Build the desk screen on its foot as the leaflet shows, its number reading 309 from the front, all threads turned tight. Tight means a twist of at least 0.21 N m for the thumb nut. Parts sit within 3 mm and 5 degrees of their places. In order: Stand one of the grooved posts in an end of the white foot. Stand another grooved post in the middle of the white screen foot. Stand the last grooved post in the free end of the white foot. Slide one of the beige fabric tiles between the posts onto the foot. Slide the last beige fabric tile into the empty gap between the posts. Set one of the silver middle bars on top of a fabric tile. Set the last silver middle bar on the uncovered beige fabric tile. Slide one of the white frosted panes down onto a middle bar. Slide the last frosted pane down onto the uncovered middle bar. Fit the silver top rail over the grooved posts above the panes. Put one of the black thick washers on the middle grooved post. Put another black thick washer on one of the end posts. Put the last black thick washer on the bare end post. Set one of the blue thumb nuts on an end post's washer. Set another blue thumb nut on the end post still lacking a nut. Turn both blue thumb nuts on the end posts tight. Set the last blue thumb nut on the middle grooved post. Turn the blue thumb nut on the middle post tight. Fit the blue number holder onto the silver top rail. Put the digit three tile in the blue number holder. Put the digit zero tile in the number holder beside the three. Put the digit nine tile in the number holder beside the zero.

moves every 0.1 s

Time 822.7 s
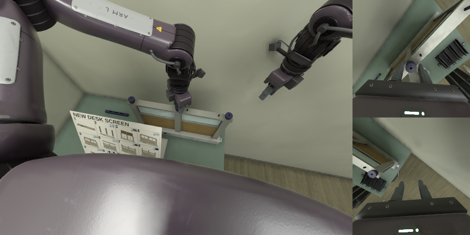C561 R587608337500600500586500551038e614521270 L502624332500600500554500416038e435524321

L499500499500442500500e499511504
L499500499500442500500
L499499499500442500500
L498500498500442500500e502501500
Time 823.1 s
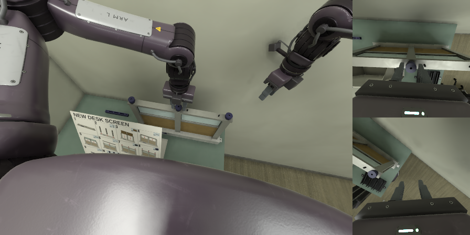C561 R587608337500600500586500551038e614521270 L502625332500600500599500488038e433529322

L498500499501442500500
L499499499501442501500e503500501
L499499499500442500500e503501501
L499499499500442500500e501502501
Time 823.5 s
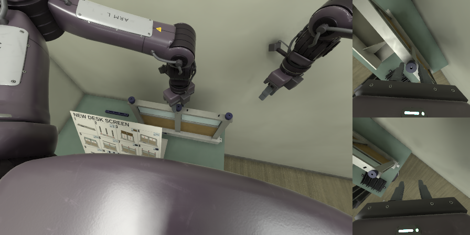C561 R587608337500600500586500551038e614521270 L502625332500600500572500569038e433529322

L499500499500442500500e502500500
L499499499500442500500
L499499498500442500500e502499500
L498500499500442500500e502498500
